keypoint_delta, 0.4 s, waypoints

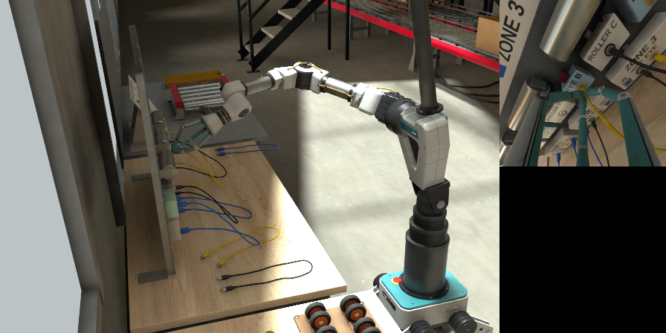R -334 770 1817, -86 41 -31, 38 91 16, 3, tips 0 -3 197, 9 8 199, -8 5 200. Base. Camera 986, -3 43 90, 100 7 0

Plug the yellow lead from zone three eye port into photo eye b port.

R499502500501500501497492499t500500500i501500500m499500500 B500500500
